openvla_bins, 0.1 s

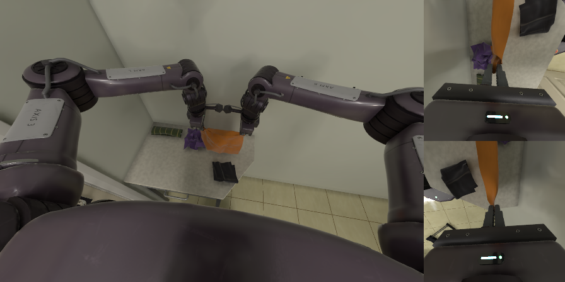R 141 -42 655, -1 41 91, 15 -90 41, 2. L -50 -68 673, 5 42 91, -15 90 -41, 9. Base. Head 9 57. Camera 1568, 0 -54 -84

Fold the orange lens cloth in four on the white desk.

128 128 128 128 128 128 0 128 128 128 128 128 128 0 128 128 128 128 128
